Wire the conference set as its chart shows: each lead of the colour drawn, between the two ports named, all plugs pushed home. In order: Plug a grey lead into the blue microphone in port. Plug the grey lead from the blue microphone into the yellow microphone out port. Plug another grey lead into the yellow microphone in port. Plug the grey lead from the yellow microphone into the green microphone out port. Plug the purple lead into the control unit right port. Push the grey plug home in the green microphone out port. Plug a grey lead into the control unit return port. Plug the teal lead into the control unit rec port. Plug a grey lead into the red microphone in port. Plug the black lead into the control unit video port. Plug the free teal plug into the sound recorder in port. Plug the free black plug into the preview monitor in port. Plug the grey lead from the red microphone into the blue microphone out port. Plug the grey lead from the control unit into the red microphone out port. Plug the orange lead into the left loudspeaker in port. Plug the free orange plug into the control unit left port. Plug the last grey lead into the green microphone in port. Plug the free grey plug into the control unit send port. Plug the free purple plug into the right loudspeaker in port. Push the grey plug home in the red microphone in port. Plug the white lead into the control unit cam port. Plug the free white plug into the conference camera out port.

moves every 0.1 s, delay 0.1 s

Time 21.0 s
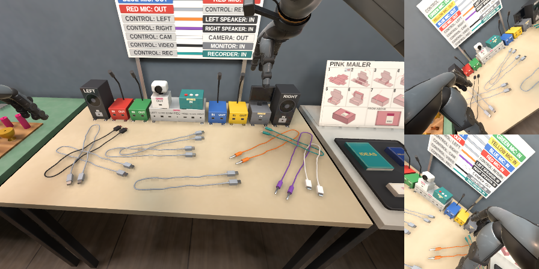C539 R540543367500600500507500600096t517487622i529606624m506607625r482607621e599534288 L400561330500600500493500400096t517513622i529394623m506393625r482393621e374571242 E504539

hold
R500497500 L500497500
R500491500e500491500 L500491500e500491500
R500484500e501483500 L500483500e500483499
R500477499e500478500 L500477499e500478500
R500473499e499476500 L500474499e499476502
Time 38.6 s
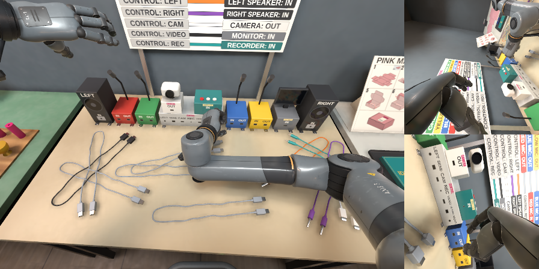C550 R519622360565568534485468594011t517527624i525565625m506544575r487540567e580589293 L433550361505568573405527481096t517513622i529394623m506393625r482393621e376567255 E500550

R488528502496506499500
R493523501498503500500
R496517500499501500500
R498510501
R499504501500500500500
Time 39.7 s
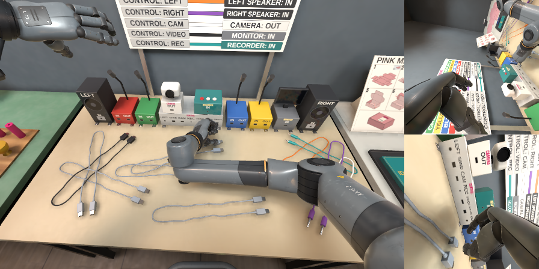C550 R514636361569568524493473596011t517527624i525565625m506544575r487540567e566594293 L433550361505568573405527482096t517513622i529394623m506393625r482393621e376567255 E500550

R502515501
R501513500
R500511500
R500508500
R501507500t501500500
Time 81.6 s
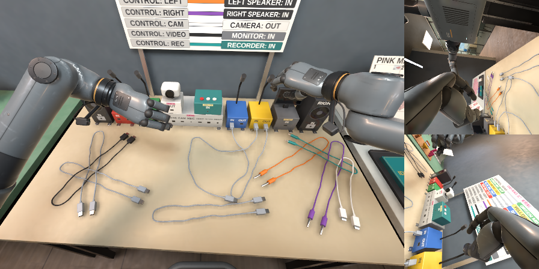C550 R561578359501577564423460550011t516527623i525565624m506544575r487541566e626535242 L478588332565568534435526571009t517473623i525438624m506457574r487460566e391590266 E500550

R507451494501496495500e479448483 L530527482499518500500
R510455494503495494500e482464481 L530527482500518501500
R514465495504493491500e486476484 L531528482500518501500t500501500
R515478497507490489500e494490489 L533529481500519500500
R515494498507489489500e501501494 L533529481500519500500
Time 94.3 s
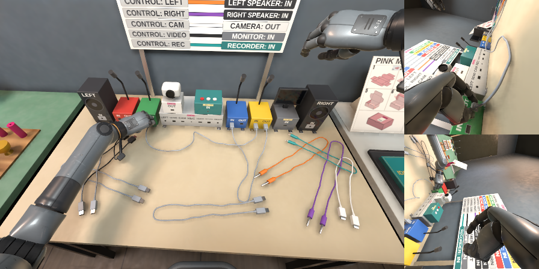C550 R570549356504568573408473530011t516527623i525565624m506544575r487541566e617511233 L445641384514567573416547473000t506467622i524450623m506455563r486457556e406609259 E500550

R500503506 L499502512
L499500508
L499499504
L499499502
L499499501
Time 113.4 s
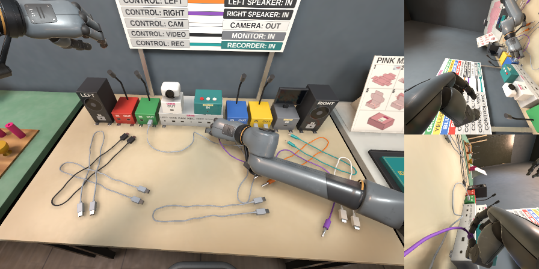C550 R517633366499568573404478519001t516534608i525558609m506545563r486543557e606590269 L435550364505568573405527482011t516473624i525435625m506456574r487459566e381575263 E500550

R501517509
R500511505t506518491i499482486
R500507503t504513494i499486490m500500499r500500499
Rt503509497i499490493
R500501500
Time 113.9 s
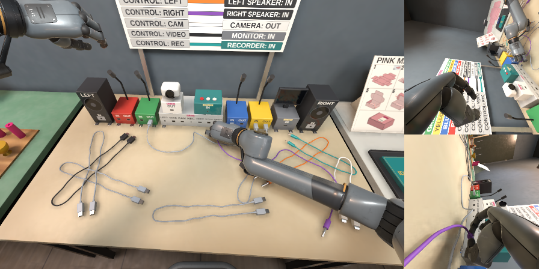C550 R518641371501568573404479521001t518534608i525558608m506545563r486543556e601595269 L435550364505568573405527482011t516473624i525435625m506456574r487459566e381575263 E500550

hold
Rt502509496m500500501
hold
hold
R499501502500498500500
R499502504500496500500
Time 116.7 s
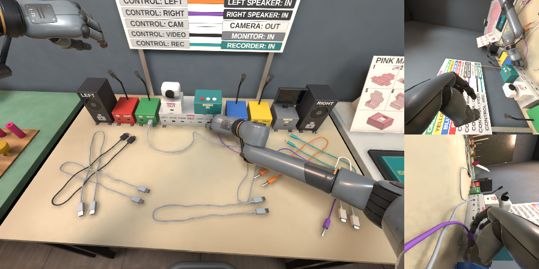C550 R518642382498568573404479517002t518533608i525557607m506545563r486543557e598592279 L435549364505568573405527482011t516473624i525435625m506456574r487459566e381575264 E500550

hold
R502503509
R502501506
R502499503
R502499502
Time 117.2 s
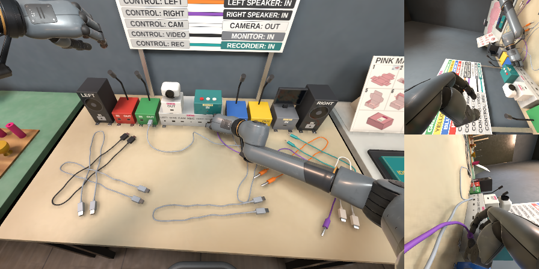C550 R518642382498568573404479517002t518533608i525557607m506545563r486543557e598592279 L435549364505568573405527482011t516473624i525435625m506456574r487459566e381575264 E500550

hold
hold
Rt502516491i499487492 L501514500t501501500i500499500
R501499502t501506498i500495498 L502530501
R500492498t500499500i500501500 L503542502
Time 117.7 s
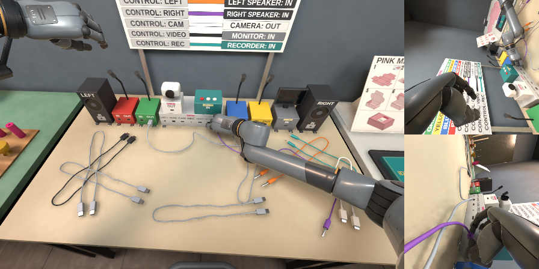C550 R518642381498568573404479517001t517534608i525558608m506545563r486543557e598592278 L435552364505568573405527482011t516473624i525435625m506456574r487459566e381576262 E500550

R500484492t500498500 L503548501
R499476483t500497500i500503500 L503551500
R499471476t500495500i500506501m500499504r500499504 L503552499
R499469470m500498507r500499505 L504553500
R499470466m500498507r500499505 L505554501
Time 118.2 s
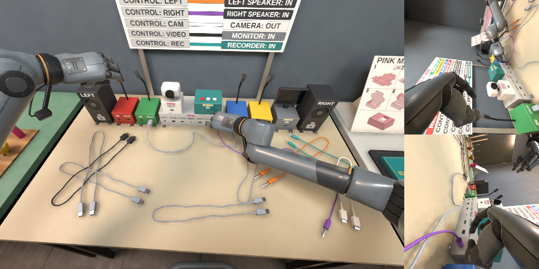C550 R518632375498568573404479517006t517531608i525560608m506545564r486543558e604587276 L437578364506568573405527482012t517474624i525434625m506456574r487459566e384588252 E500550

R498474466m500500507r500499505 L505554502
R498478468r500499504 L505554503
R499482472m500501503r500499504 L505553506
R501486478m500500502 L506551510
R512489492500501500500 L508546516
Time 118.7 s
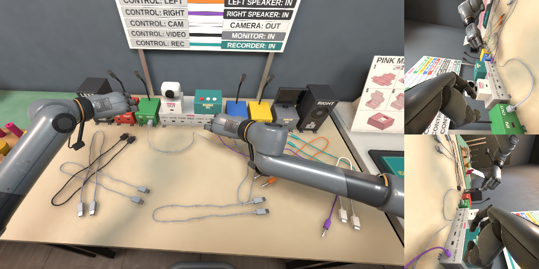C550 R517619357498568573404479517009t517528608i525564609m506544574r487541565e614580268 L439607365505568573405527482012t517474624i525434625m506456574r487459566e390598246 E500550

R525491505499502501500 L510538521
R535489511498503502500 L510530523
R541485512499504502500 L509524521
R543481511499505501500 L506519514
R542478509499505501500 L503515508
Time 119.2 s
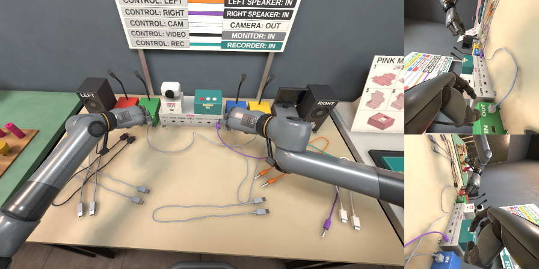C550 R531612358500569572405477522009t517528608i525564609m506544575r487540567e621570261 L444628375505568573405526482012t517474624i525434625m506456574r487459566e397603253 E500550

R540475508500504501500 L501508503
R538473506500503501500 L501503501
R537470505500503501500
R535467503500503501500 L500500500
R531464501501503501500
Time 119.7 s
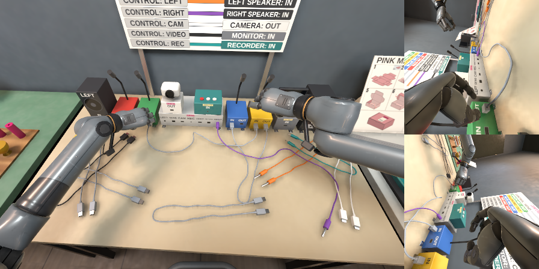C550 R554598362504570572408475530009t517528608i525564609m506544575r487540567e626550252 L445632378505568573405526482012t517474624i525434625m506456574r487459566e399604255 E500550

R528462499
R524459497
R519457496501501500500
R515455494
R510456492500500500500
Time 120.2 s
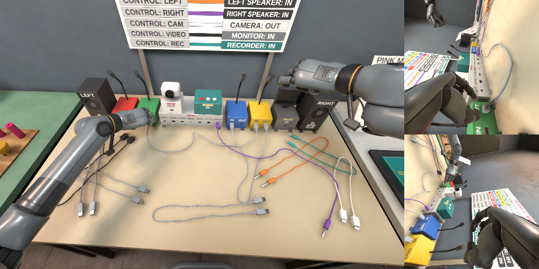C550 R569575361505568573409473533009t517528608i525564609m506544575r487540567e624528241 L445632378505568573405526482012t517474624i525434625m506456574r487459566e399604255 E500550

R504459491500499499500e485468484
R498464491500498499500e486475486
R496469492500498499500e487478489
R495476493499498500500
R496486496
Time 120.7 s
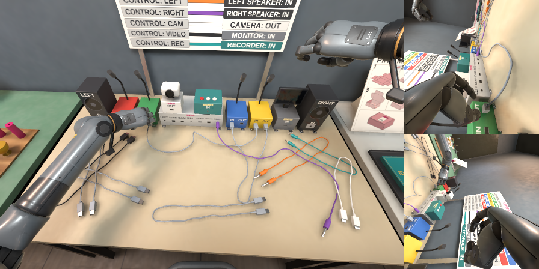C550 R571553356505568573409473531009t517528608i525564609m506544575r487540567e616511232 L445632378505568573405526482012t517474624i525434625m506456574r487459566e399604255 E500550

hold
hold
hold
hold
hold
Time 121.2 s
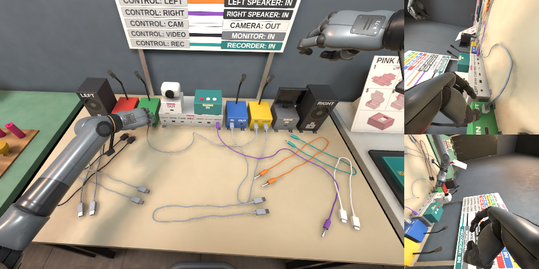C550 R570550355504568573409473530009t517528608i525564609m506544575r487540567e615508231 L445632378505568573405526482012t517474624i525434625m506456574r487459566e399604255 E500550

L500504505
L501509510
L502511511
L501512509
L501511505
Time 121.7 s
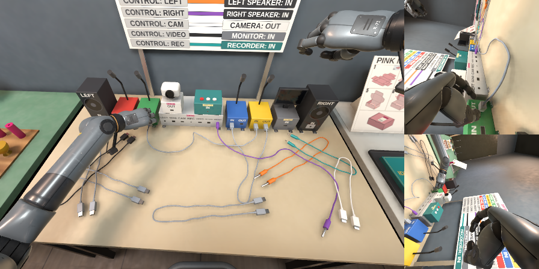C550 R570550355504568573409473530009t517528608i525564609m506544575r487540567e615508231 L445636382505568573405526482012t517474624i525434625m506456574r487459566e400604258 E500550

L500510501
L500507500
L500505500
hold
hold
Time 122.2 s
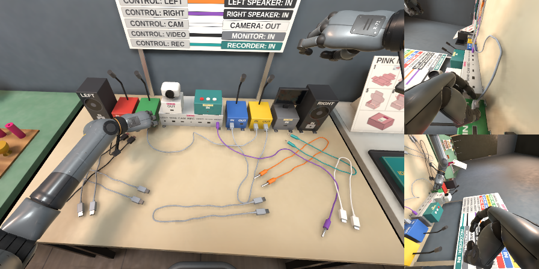C550 R570550355504568573409473530009t517528608i525564609m506544575r487540567e615508231 L445641383505568573405526482012t517474624i525434625m506456574r487459566e402605260 E500550

Lt500496500i500503500
Lt500494500i500505500
Li500505500
Lt500501500i500506500
L500500500t500502500i500506500
Li500506500
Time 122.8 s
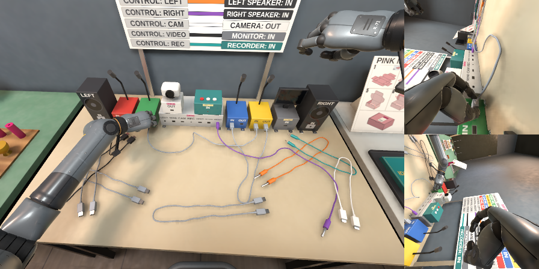C550 R570550355504568573409473530009t517528608i525564609m506544575r487540567e615508231 L445641382505568573405526482006t517470624i525440625m506456574r487459566e402605259 E500550

Lt500492498i499506498
Lt501482495i499514494m500500497r500500498
Lt502479494i499515492r500500497
Li499516492m500500497
Lt503485496i499513495m500500497r500500497
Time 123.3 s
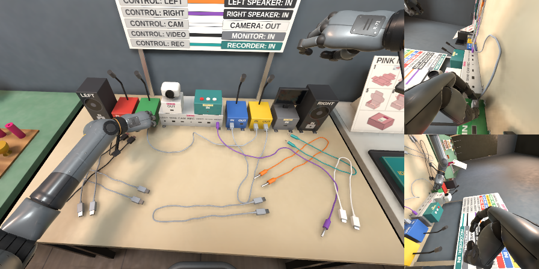C550 R570550355504568573409473530009t517528608i525564609m506544575r487540567e615508231 L445641382505568573405526482003t516469623i524444625m506456572r487459565e402605259 E500550

Lm500500497r500500497
Lm500500497
Lm500500497r500500497
L501500503
L501501505i499514494m500500497r500499497
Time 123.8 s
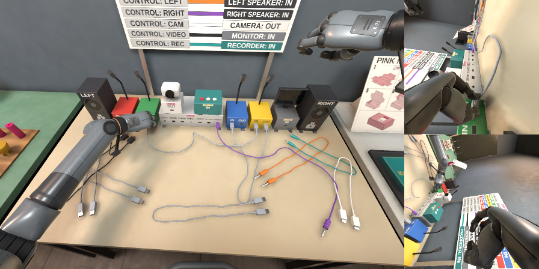C550 R570550355504568573409473530009t517528608i525564609m506544575r487540567e615508231 L445641382505568573405526482003t516469624i524443625m506456568r487459561e402605259 E500550

L501501507t503483495i499515494m500500497
L500501508t503480494i499518492r500499498
L500501508t503477492i498520490m500499498r500499499
L500501508t503474490i498523488r500499499
Lt504471489i498525487
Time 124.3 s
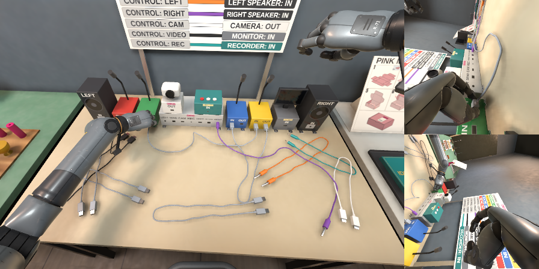C550 R570550356504568573409473530009t517528608i525564609m506544575r487540567e615509232 L445641384505569573405526482003t517469624i524444624m506456564r487458557e403605262 E500550

Lt505468487i498527485
L499500504
L499499501501500500500
L500499501
hold
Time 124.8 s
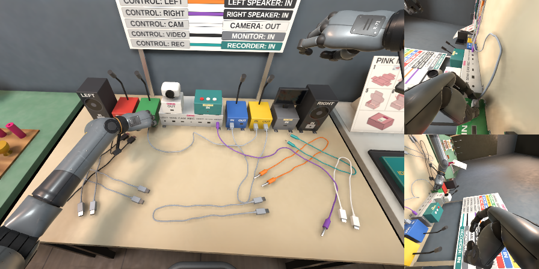C550 R570550355504568573409473530009t517528608i525564609m506544575r487540567e615509232 L445641384505569573405526482003t516469623i524444624m506455563r486457557e403605261 E500550

hold
R514500498 Lt503483495i499514494
R528500495 L500497501t500501500i500501500
R538500493 L500491496i500499500
R544501492 L499483491i500501500
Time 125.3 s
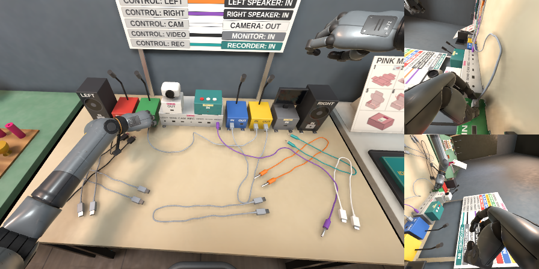C550 R576550354504568573409473530009t517528608i525564609m506544575r487540567e614508229 L445641383505568573405526482004t516470624i524443625m506455563r486457557e402605260 E500550

R544500491 L498476482i500500499e491500483
R540500491 L497472474500501500500t500501500i500496500m500501502r500501502
R534500493 L497474471500506500500t501504500i501491500m500501505r500501505
R527500495499500499500 L498480471500512500500t501503500m500500506r500501505
R516501498 L498488474500517500500m500500506r500501506
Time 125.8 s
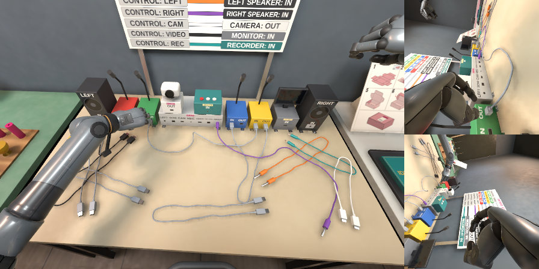C550 R598549349503568574409472530009t517528608i525564609m506544575r487540567e612506224 L444628373508568573405527485008t516472624i525440624m506456565r487458559e396603252 E500550

R505501499 L499493479500519500500m500500506r500501505
L500495482500519499500m500501505r500501504
L500495483500519499500
R500500500 L499496483500519500500r500500501
L499496483500519500500m500500501
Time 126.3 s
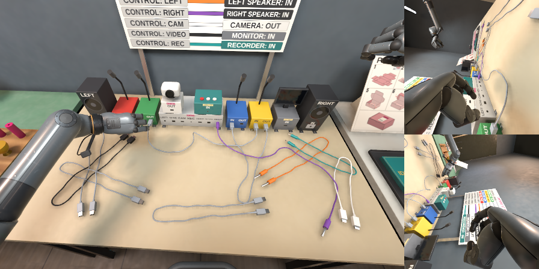C550 R602550348504568573408473530009t517528608i525564609m506544575r487540567e612506223 L445623361530568567405526516011t517473624i525435624m506456574r487460566e391598250 E500550

L499496483499519500500
L499497483499519500500
L499497484500519500500
L500497484500519499500
L500498483500518499500
